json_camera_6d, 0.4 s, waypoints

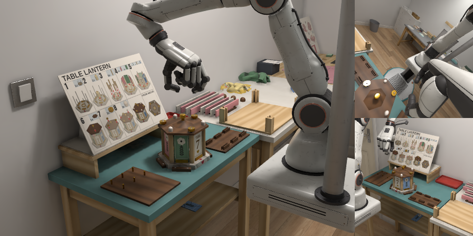R 28 -83 1417, 3 94 35, 95 8 -29, 23, tips 24 36 155, 24 97 157, 8 62 105, -14 57 94, -31 55 85. Base. Camera 720, -3 -93 -35
{"arm": {"position": [0.028, -0.083, 1.417], "rotation": [0.304, -0.345, 0.888, 0.952, 0.081, -0.294], "gripper": 0.023, "thumb": [0.024, 0.036, 0.155], "index": [0.024, 0.097, 0.157], "middle": [0.008, 0.062, 0.105], "ring": [-0.014, 0.057, 0.094], "little": [-0.031, 0.055, 0.085]}, "base": [0.000, 0.000, 0.000]}

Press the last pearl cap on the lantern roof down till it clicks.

{"arm": {"position": [0.030, -0.084, 1.417], "rotation": [0.304, -0.346, 0.888, 0.952, 0.079, -0.295], "gripper": 0.023, "thumb": [0.024, 0.036, 0.155], "index": [0.023, 0.097, 0.157], "middle": [0.008, 0.062, 0.105], "ring": [-0.014, 0.057, 0.094], "little": [-0.030, 0.055, 0.084]}, "base": [0.000, 0.000, 0.000]}
